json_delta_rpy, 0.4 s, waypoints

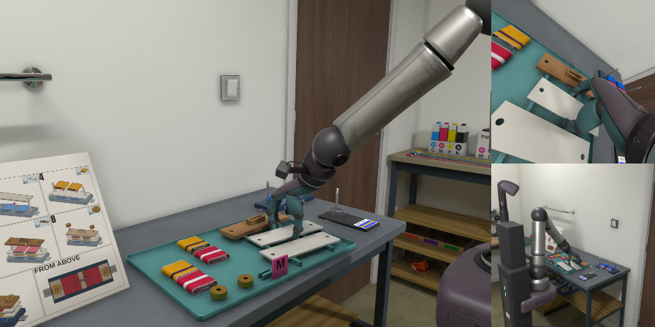R 475 148 23, 0 0 -100, 99 -16 0, 49, tips 15 15 124, 24 79 125, 6 79 125, -10 40 65, -21 39 59. Base. Camera -50 785 355, 70 -68 -21, -70 -72 0

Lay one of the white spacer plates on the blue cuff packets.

{"arm": {"position": {"x": 1.3, "y": -0.8, "z": 8.1}, "rotation": {"roll": -0.1, "pitch": -0.1, "yaw": -0.3}, "grip": 0.35, "thumb": {"thumb_x": 3.4, "thumb_y": 40.1, "thumb_z": -12.6}, "index": {"index_x": -1.7, "index_y": -21.6, "index_z": -4.5}, "middle": {"middle_x": -0.5, "middle_y": -21.1, "middle_z": -6.6}, "ring": {"ring_x": 0.0, "ring_y": 0.0, "ring_z": -4.1}, "little": {"little_x": 1.3, "little_y": 0.0, "little_z": -4.2}}, "base": {"forward": 0.1, "left": 0.0, "turn_left": 0.0}}
